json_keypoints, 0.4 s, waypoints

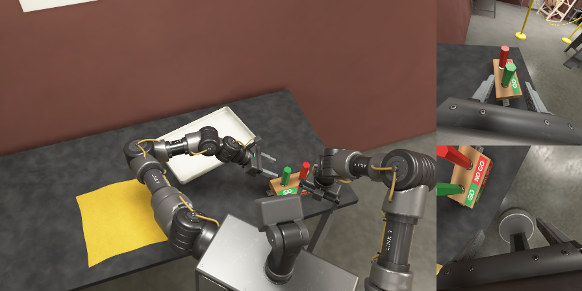R 457 -6 178, 0 0 -100, 0 -100 0, 110. L 538 186 148, 41 -73 -54, -87 -49 1, 60. Base. Camera -356 -37 1402, 55 28 -78, 48 -88 2
{"right": {"points": [457.2, -5.8, 297.9, 457.1, 59.1, 177.9, 457.1, -70.9, 178.0]}, "left": {"points": [488.0, 274.0, 212.7, 503.0, 166.2, 148.4, 572.4, 205.6, 147.9]}, "base": [0.0, 0.0, 0.000]}

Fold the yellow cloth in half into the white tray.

{"right": {"points": [457.2, -5.7, 297.9, 457.1, 59.2, 177.9, 457.2, -70.8, 178.0]}, "left": {"points": [488.1, 274.0, 212.4, 503.1, 166.1, 148.2, 572.5, 205.5, 147.8]}, "base": [3.3, 0.1, 0.034]}
